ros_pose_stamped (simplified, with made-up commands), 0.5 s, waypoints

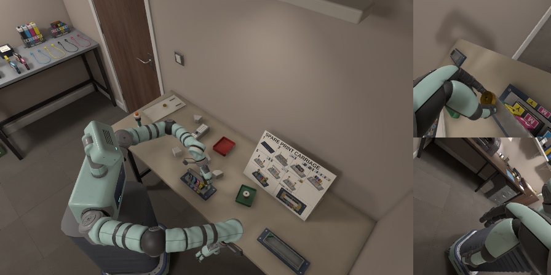R 523 -309 180, 0 1 -100, -96 -30 0, 63, tips 13 2 105, 18 77 106, 3 77 105. L 516 100 99, 0 0 -100, -57 82 0, 13, tips 13 -20 105, 13 -55 106, 5 -37 62. Base. Camera 520 -668 1314, 0 67 -74, 100 -2 -1
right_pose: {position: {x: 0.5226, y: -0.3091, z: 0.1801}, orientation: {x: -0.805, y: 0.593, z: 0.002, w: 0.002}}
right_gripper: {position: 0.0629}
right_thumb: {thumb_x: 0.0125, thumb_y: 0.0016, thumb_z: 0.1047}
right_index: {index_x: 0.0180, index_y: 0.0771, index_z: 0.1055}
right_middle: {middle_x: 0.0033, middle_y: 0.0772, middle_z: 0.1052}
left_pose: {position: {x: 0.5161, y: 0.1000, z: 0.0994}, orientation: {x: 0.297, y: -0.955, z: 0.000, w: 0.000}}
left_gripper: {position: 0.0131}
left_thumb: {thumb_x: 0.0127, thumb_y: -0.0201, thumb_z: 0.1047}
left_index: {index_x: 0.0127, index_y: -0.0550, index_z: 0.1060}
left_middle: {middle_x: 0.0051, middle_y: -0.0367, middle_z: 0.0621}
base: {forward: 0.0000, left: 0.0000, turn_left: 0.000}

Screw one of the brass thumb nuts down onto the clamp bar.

right_pose: {position: {x: 0.5224, y: -0.3089, z: 0.1804}, orientation: {x: -0.805, y: 0.593, z: 0.002, w: 0.002}}
right_gripper: {position: 0.0630}
right_thumb: {thumb_x: 0.0125, thumb_y: 0.0010, thumb_z: 0.1047}
right_index: {index_x: 0.0180, index_y: 0.0768, index_z: 0.1055}
right_middle: {middle_x: 0.0032, middle_y: 0.0770, middle_z: 0.1052}
left_pose: {position: {x: 0.5162, y: 0.1001, z: 0.0985}, orientation: {x: 0.073, y: -0.997, z: 0.000, w: 0.002}}
left_gripper: {position: 0.0000}
left_thumb: {thumb_x: 0.0137, thumb_y: -0.0337, thumb_z: 0.1012}
left_index: {index_x: 0.0146, index_y: -0.0415, index_z: 0.1015}
left_middle: {middle_x: 0.0051, middle_y: -0.0369, middle_z: 0.0574}
base: {forward: 0.0001, left: -0.0001, turn_left: 0.000}
